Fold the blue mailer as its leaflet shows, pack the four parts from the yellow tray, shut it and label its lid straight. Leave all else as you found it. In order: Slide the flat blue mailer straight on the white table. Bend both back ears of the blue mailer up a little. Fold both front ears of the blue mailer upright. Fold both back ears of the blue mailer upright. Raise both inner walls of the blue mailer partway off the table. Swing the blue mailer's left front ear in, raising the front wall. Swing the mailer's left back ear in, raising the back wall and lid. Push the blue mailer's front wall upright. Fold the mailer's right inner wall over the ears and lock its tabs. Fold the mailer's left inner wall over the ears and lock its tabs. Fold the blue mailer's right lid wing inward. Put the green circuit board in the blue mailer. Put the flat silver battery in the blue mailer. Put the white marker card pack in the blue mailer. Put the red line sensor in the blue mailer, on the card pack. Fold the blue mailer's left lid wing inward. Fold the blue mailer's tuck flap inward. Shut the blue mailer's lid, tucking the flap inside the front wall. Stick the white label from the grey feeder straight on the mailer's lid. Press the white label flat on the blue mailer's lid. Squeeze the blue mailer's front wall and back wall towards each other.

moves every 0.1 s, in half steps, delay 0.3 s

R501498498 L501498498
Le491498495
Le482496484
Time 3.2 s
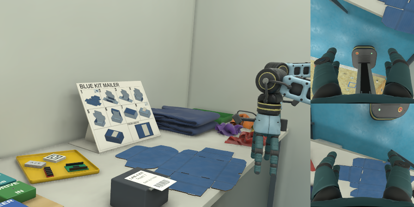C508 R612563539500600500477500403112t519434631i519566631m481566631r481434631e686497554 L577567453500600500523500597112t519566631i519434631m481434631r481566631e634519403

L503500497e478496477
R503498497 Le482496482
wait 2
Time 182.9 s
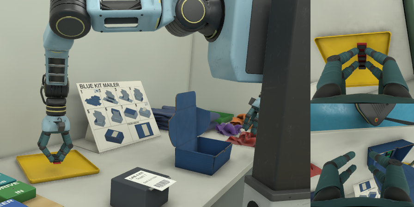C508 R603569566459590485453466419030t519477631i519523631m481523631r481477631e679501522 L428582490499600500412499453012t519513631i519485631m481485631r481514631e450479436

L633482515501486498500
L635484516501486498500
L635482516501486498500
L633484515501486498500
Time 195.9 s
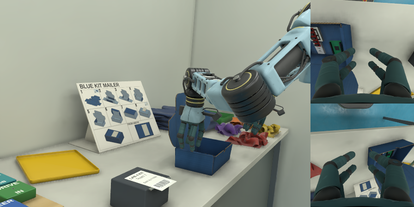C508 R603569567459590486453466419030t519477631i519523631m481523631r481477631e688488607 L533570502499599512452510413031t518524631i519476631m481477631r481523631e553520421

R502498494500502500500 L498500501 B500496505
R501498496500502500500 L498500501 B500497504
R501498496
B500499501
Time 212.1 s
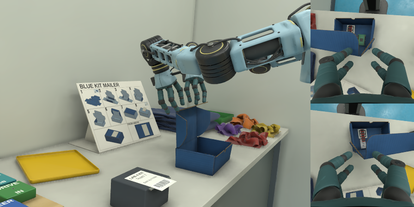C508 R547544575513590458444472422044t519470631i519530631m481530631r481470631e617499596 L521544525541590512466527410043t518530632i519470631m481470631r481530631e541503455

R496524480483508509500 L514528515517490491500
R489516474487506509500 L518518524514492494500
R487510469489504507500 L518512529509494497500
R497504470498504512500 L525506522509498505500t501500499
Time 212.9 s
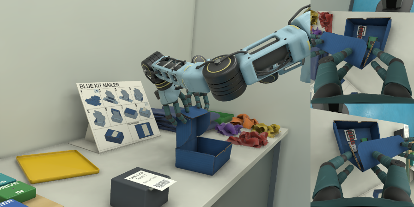C508 R548552568498581441442452435044t519470631i519530631m481530631r481470631e625509597 L527552529548581534478548415044t518530631i519470631m481470631r481530631e545512448

R547512475521500542500i500499499 L549514477523500541500r500498500
R545516476521500540500 L546518479523500541500
R543520475521500540500 L546522479521500540500i500501500
R543524475521498540500 L546524479521500540500t499500501
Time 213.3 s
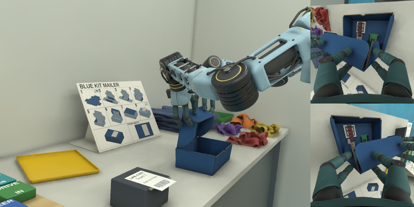C508 R553553564480585451452448429045t519470631i519531631m481530631r481469631e640512603 L533553526530585543468552421045t519530631i519469631m481470631r481531631e550517434

R541528477521498542500i500499500 L544528480523502541500r500497499
R538530478521498542500 L541530481523502541500t499499501i500502500m500501500
R536532479521500542500i500499501 L539532483523502541500t500499500
R533534481521500542500 L536534484523500541500
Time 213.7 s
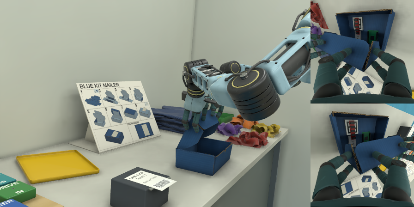C508 R560556560460583463464448422045t519470631i519530630m481530631r481469631e655513605 L540557523509583554455552427045t519531631i519469631m481470631r481531631e556518420

R532538483521500542500r500502501 L536538486523500542500i500502500r500496500
R530540484521500542500 L534540485523500542500t500498500
R528542483521500542500r500502500 L531542487523502542500i500502500
R523544486521500542500 L526544489523502542500r500495500
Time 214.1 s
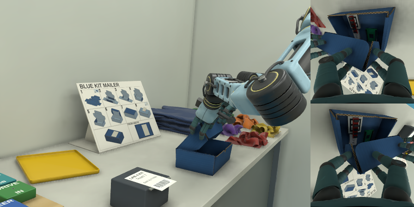C508 R566562557440575473478451416045t519470631i519531631m481530631r481469631e668514605 L545562520490575565443549434045t518531632i519469631m481470631r481531631e564518409

R521546487521502542500t500502501 L526546491523500542500t500498499
R521542492521504534500r500503500 L521540486517496539500m500499500r500494499
R526530504523512520500r500504500e553534435 L513528477505490531500
R527520514524518509500r500505500e545524441 L505516470496484526500
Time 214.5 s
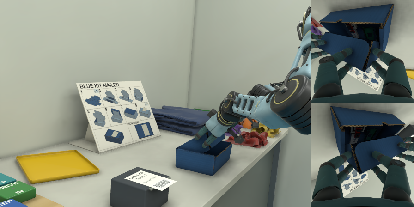C508 R570568555423561481489458410045t519469631i519530631m481530631r481468632e679517599 L550568518474562574431542441045t518530632i519470631m481471631r481532631e576521402

R525514520524524503500t500501499r500503499 L499512468489478522500t501500500i500503499r500495499
R521514519518522497500r500500499 L498512472487480515500i500504499r500501500
R515510513510516488500t500499500m500499500r500498500 L500510481485486502500t501502501r500503501
R509506505502508480500t500498500r500498500 L503506490484492491500m500502500
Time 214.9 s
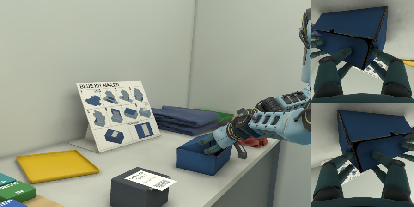C508 R574573555414550491492469405042t518472632i519530631m481530631r481471632e688523589 L552573515460551576426531440043t518528630i519468631m481469631r481528631e591526401

R504504501499504477500i500499499 L504506495481496486500
R504506499492502470500m500498500 L506508495479498479500t499500500
R507508496486502464500 L506510495478500470500r500501500
R509512497481500461500m500499500 L508512494478500462500m500503500
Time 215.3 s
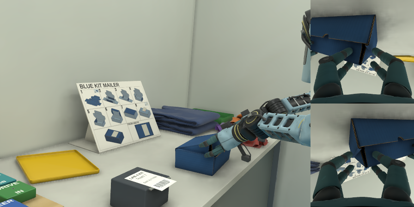C508 R577574557416555503481477405044t518471631i519530632m481531631r481471631e691525585 L552574511451555568431524432043t519530631i519471631m481469631r481529631e598527401

R508516494477500458500 L510514495477500458500i500499501
R506518495477498458500 L509518497476500455500e451506525
R506520495476498455500 L506520495475502457500i500498500m500502499
R505522497479498460500 L505524497479502460500i500499500m500502499
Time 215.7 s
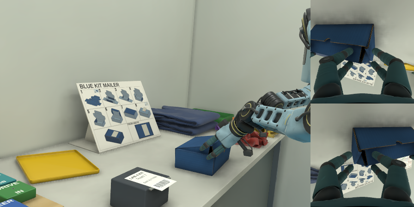C508 R578576557428569500475474407044t518470631i519529631m481530631r481470631e685524590 L553576510460569560435525428042t518530631i519472631m481469631r481530631e590527403

R504524499483500468500 L502526499482502469500
R502522499490500478500i500501501m500501500 L502524499487500479500m500501500
R502520499
hold
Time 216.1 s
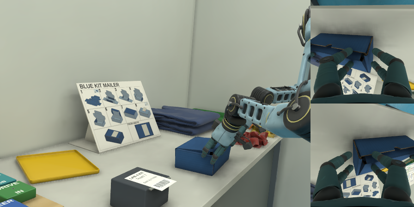C508 R579580556447584489469469410044t518470631i519529631m481530631r481470631e677523594 L554580509480584550442531424043t518530631i519470631m481471631r481530631e582528407

L501502498m500499500
R502498501500500500500 L502500499500500500500
hold
Lm500500501
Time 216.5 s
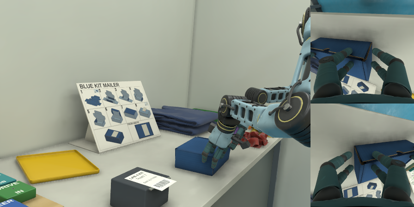C508 R580583556455588485466468412045t518470631i519531631m481530631r481470631e674524595 L555583509488588545445532423044t518530631i519470631m481471631r481530631e580529410

L500500500
Lm500500501
R501498498t500504500i500495500m500496500r500504500 L501494496t500495500i500505500m500505500r500495500
R502486499t500508498i500487497m500488497r500512497 L498462485496504505500
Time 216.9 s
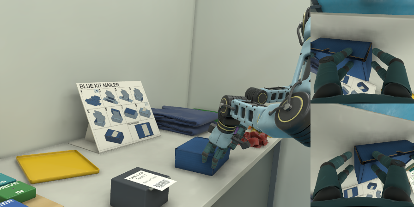C508 R580583556455588485466468412045t518470631i519531632m481530631r481470631e674524595 L555583509488588546445532423044t518530631i519470631m481470631r481530631e580529410

R504472499t500503500i500496500m500496500r500503500 L495428467494508513500t500494500i500505500m500506500r500495500
R506462500t500509498i500486496m500487497r500513497 L487420440488518526500t500495500i500505500m500505500r500495500
R506458500t500499501i500504501m500503501r500497501 L479434418481526540500t500497499i500505499m500505499r500495499
R501458502501500496500i500505501 L471454403477532549500t500489497i500517495m500517495r500483495
R494460506502500492500 L466466400475536555500t500496499i500505499m500506499r500494499
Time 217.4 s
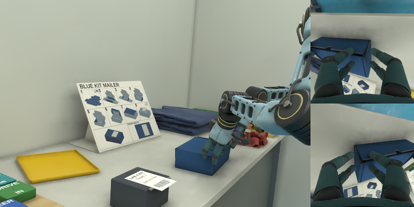C508 R580581556455588485466468412032t518475630i519523630m481523630r481477630e674524595 L554578507486589544443530423034t518525631i519474631m481475631r481526631e578526407

R486464512504502487500 L461478400475536555500t500502501i500498501m500498501r500502501
R481468515505502485500i500501500 L459486402473536554500m500493502
R476472518506502481500 L454492403473536554500
R473476519506502481500 L455492401472536556500
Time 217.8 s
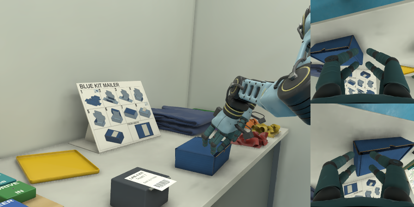C508 R580574557457589486465469411034t518475631i519525631m481525631r481475631e673522597 L549568492470588538427504432014t518516629i519485629m481486629r481514629e574512395

R471478520506502479500 L461488396473538554500
R471480520506504479500 L469482395473538554500
R471480520506504479500 L480476396475536555500
R471482520506504479500 L487474400475536555500
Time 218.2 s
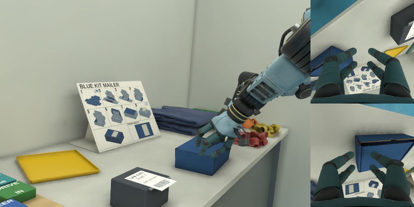C508 R576569560466593489461475411036t518474631i519526631m481526631r481474631e665523597 L541566475450580533418469451025t518521631i519479631m481480631r481521631e569489388

R470482522506502479500 L489488400475536555500
R471482520506502479500 L485506399475536555500
R471482520508502480500 L481526398474536557500
R471482520508504480500 L481536398474536557500
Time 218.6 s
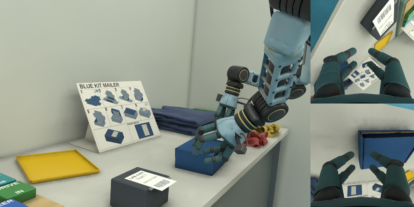C508 R571566563478597493457484411036t518474631i519526631m481526631r481474631e654524596 L536563457434566535425438476026t518521631i519479631m481479631r481521631e562467391

R471484520508504480500 L483542397474536557500
R473484521506504479500 L485540404476534551500
R481488513 L493528433483524537500
L500514466
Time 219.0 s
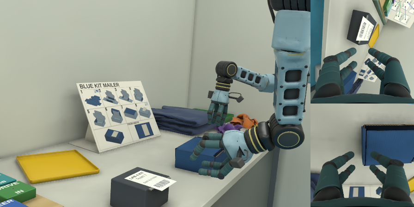C508 R566564567491600497454493411036t518474631i519526631m481526631r481474631e642523595 L532565440423548542447415502026t518521631i519479631m481479631r481521631e562468391

R501498504
R503500503
hold
hold
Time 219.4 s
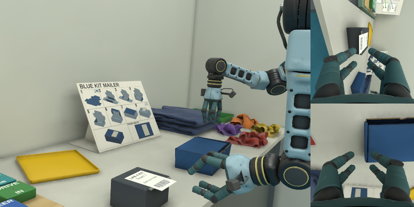C508 R562562570500600500452500412036t518474631i519526631m481526631r481474631e634520593 L530570427421535551471406518026t518521631i519479631m481479631r481521631e566476387

hold
L474524515505500510500
L451548531511500518500
L425558546511500518500
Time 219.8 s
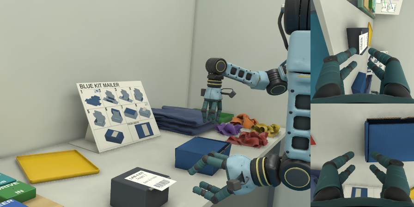C508 R562562570500600500452500412036t518474631i519526631m481526631r481474631e634520593 L530570427421534550471406519026t518521631i519479631m481479631r481521631e567476387

L422548549509500513500
L435528541
L458514529
hold
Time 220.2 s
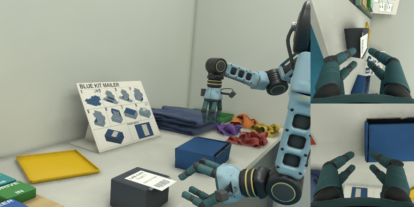C508 R562562570500600500452500412036t518474631i519526631m481526631r481474631e634520593 L523577431418526552478403514026t518521631i519479631m481479631r481521631e572488385

hold
L502498501
L502498501
hold
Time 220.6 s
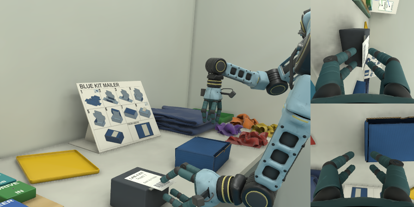C508 R562562570500600500452500412036t518474631i519526631m481526631r481474631e634520593 L514580437418522552481403512026t518521631i519479631m481479631r481521631e575496387

Lt500495500i500505500m500504500r500495500
hold
Lt500495500i500505500m500504500r500495500
Lt500495500i500505500m500504500r500495500
Lt500495500i500505500m500504500r500495500
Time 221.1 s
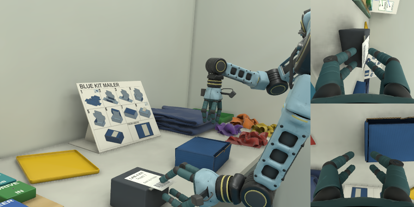C508 R562562570500600500452500412036t518474631i519526631m481526631r481474631e634520593 L513580437418523552481403512024t518520631i519480631m481480631r481520631e575496387

Lt500495500i500505500m500504500r500495500
Lt500495500i500505500m500504500r500495500
Lt500495500i500505500m500504500r500495500
Lt500495500i500505500m500504500r500495500
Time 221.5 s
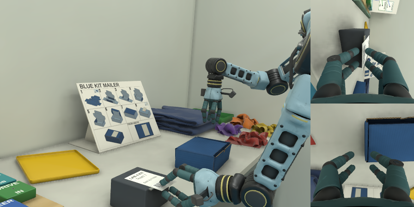C508 R562562570500600500452500412036t518474631i519526631m481526631r481474631e634520593 L513580437418523552481403512011t518513631i519486631m481485631r481514631e575496387

Lt500499500i500505500m500504500r500495500
Lm500504500r500499500
Lm500504500r500500499
L502496501t500497499i500502499m500501500r500497499
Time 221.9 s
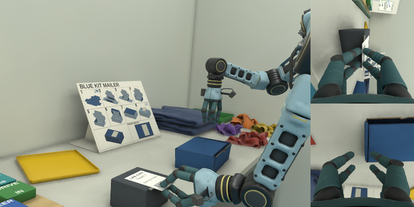C508 R562562570500600500452500412036t518474631i519526631m481526631r481474631e634520593 L513580437418523552481403512000t518508632i519492631m481490631r481508631e575496387

L502482501t500494498i500505498m500503498r500492497
L502460501
L502426501m500504498
L502404501t500497498i500506497r500495498
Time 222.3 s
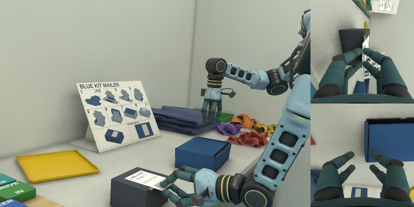C508 R562562570500600500452500412036t518474631i519526631m481526631r481474631e634520593 L514580437418523552481403512000t518509632i519493632m481493631r481509632e575496387

L504420499m500505498
L504454501
L501484502501500502500
hold
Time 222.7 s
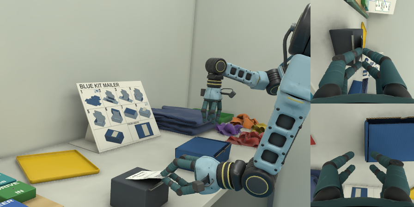C508 R562562570500600500452500412036t518474631i519526631m481526631r481474631e634520593 L513570437418523552480403512000t518506631i519493632m481492631r481506631e570485386

hold
hold
hold
hold
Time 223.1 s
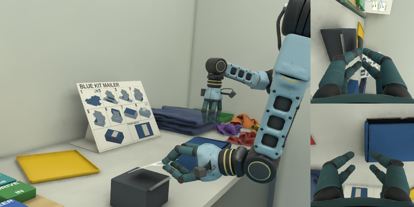C508 R562562570500600500452500412036t518474631i519526631m481526631r481474631e634520593 L513565437418523552481403512000t518507631i519494631m481492631r481506631e567479387

L504496501
hold
hold
hold
L521496542
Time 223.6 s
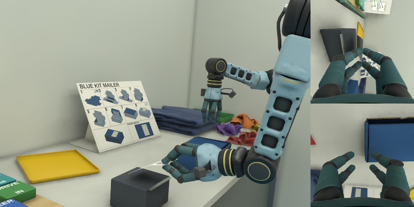C508 R562562570500600500452500412036t518474631i519526631m481526631r481474631e634520593 L513565437418522552481403512000t518507631i519494631m481492631r481506631e567479387

L542494582501498502500
L557494614
L561494621501496502500
L563494624
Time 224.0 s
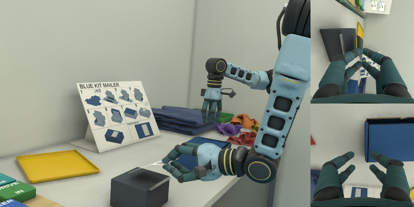C508 R562562570500600500452500412036t518474631i519526631m481526631r481474631e634520593 L514565438418523552481403512000t518507631i519494631m481492631r481506631e567480387

L563492624
L563492624501500502500
L563492624
L563492624501500502500
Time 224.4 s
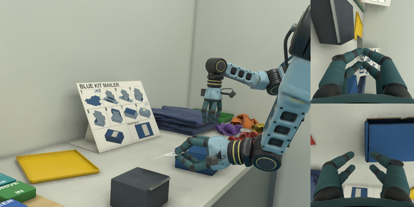C508 R562562570500600500452500412036t518474631i519526631m481526631r481474631e634520593 L524564458416521550482402511000t518507631i519494631m481492631r481506631e572490386

L563492624502498501500
L563494624
L563494624501500502500
L563494624501500502500t500497500r500497499
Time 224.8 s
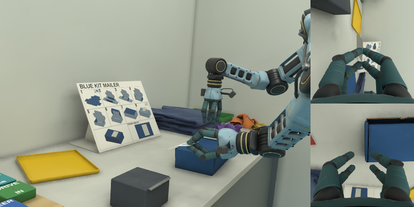C508 R562562570500600500452500412036t518474631i519526631m481526631r481474631e634520593 L534563478415520549483402510000t518507631i519494631m481492631r481506631e581507389

L563494624501500502500
L563494624
L565494624502500501500
L563500622
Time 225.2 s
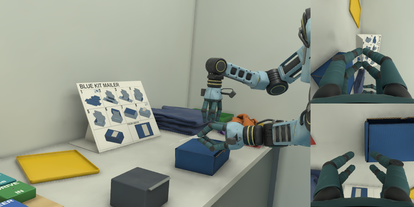C508 R562562570500600500452500412036t518474631i519526631m481526631r481474631e634520593 L544562499414519548484402509000t518507631i519494631m481493631r481506631e591526401

L563506622501500502500
L564522618
L561532608
L544528576
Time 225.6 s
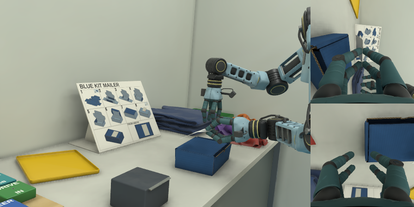C508 R563562570500600500452500412036t518474631i519526631m481526631r481474631e634520593 L554561520413518547484402508000t518507632i519494631m481493631r481506631e600538419

L524516539
hold
hold
hold
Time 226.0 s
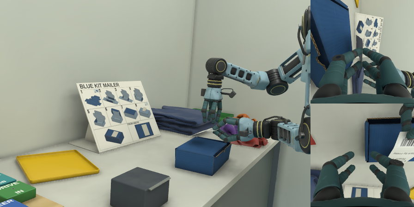C508 R563562570500600500452500412036t518474631i519526631m481526631r481474631e634520593 L564565539413516546486401508000t518507632i519494631m481493631r481506631e606543438

hold
hold
L501500498
L499502496
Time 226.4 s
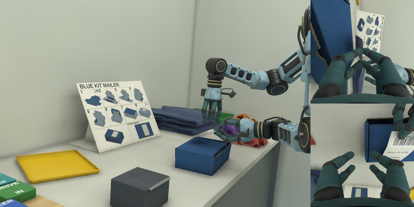C508 R563562570500600500452500412036t518474631i519526631m481526631r481474631e634520593 L565566540413517547485401508000t518507632i519494631m481493631r481506631e606543439

hold
hold
hold
hold
